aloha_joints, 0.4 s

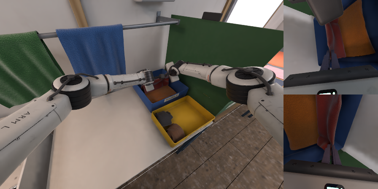R joints 88 13 -120 38 83 -30 -68, 809 -202 910, 71 1 -71, 66 34 67, 7. L joints 82 -4 -104 50 47 -52 6, 723 -39 909, 72 -5 -69, -66 -34 -67, 6. Torso joints 387. Base. Head 0 45. Camera 151 0 1358, 71 0 -71, 0 -100 0
[1.439, -0.074, -1.817, 0.876, 0.823, -0.905, 0.096, 0.05, 1.530, 0.227, -2.091, 0.669, 1.457, -0.527, -1.186, 0.05, 0.387, 0.000, 0.000, 0.000, 0.000, 0.787]

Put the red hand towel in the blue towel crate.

[1.407, -0.073, -1.779, 0.875, 0.893, -0.908, 0.058, 0.04, 1.517, 0.234, -2.080, 0.676, 1.487, -0.610, -1.253, 0.05, 0.387, 0.000, 0.000, 0.001, 0.002, 0.787]
